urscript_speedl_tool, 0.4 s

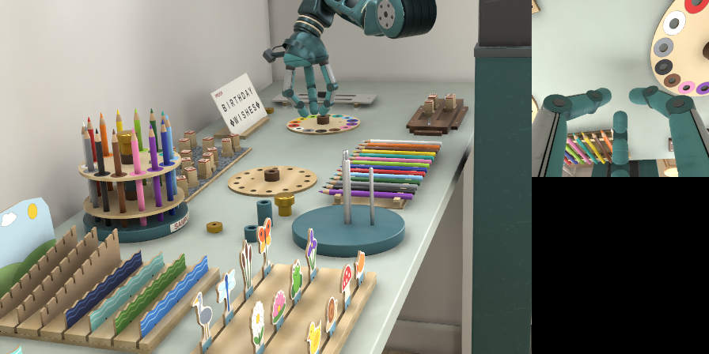R 72 444 1794, 9 99 -13, 89 -2 45, 25, tips 0 -21 152, 18 10 152, -18 10 152. Base. Camera 515, -2 31 95, 100 6 0

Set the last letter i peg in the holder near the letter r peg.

speedl(in_tool([0.011, -0.269, 0.006, -0.05, 0.09, -1.50]), a=5)
rq_move(211)
set_thumb([0.000, 0.000, 0.000])
set_index([0.000, 0.000, 0.000])
set_middle([0.000, 0.000, 0.000])
set_base([0.000, 0.000, 0.000])
